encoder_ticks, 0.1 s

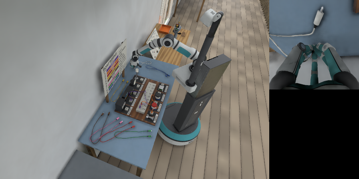R joints -40 61 73 -26 39 7, 629 390 841, 30 -11 -95, 59 80 9, 8, tips 0 -11 145, 10 -3 145, 6 9 145, -7 13 146, -13 -7 146. Torso joints 734. Base. Camera -698 1191 2196, 55 -35 -76, -49 -87 4
1591,2746,2880,1747,2489,2127,8,0,-11,145,10,-3,145,6,9,145,-7,13,146,-13,-7,146,734,0,0,2048

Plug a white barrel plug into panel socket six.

1634,2776,2798,1948,2570,1926,0,0,-9,144,7,-2,143,4,5,143,-4,6,143,-7,-2,143,734,0,0,2048
